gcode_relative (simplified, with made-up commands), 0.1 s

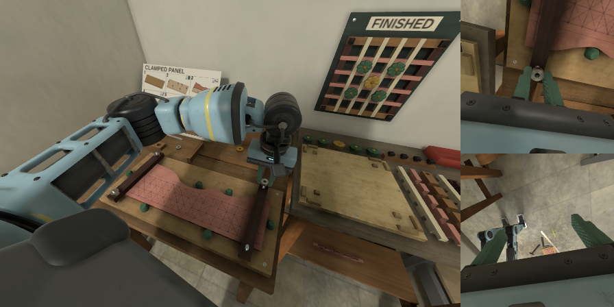R 379 -399 955, 0 1 -100, 1 -100 -1, 110. L 513 87 878, 0 0 -100, -14 99 1, 21. Base. Head 29 41. Camera 215 40 1230, 66 36 -66, 48 -88 0

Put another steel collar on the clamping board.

T2 G91 G1 X0.1 Y-0.2 Z-2.8 A0.0 B0.0 C0.0 S0.0
